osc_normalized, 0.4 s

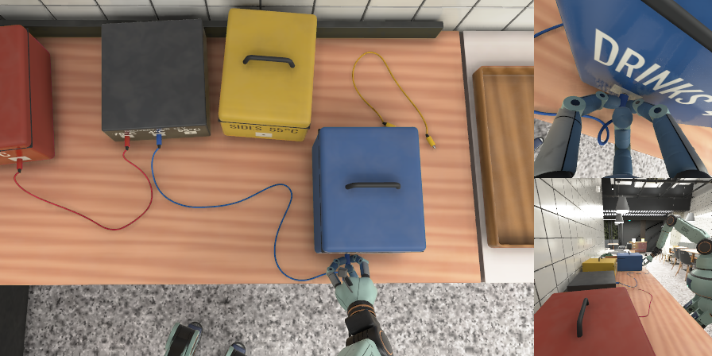R 510 -231 48, 64 30 -70, 40 -92 -3, 13, tips 0 -13 138, -1 10 144, 18 -11 96. Base. Camera 414 -34 1192, 17 6 -98, 41 -91 2

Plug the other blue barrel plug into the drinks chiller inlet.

[-0.003, 0.012, 0.000, 0.002, 0.001, -0.177, 1.00, 0.000, 0.000, 0.000, 0.000, 0.000, 0.000, 0.000, 0.000, 0.000, 0.000, 0.000, 0.000]
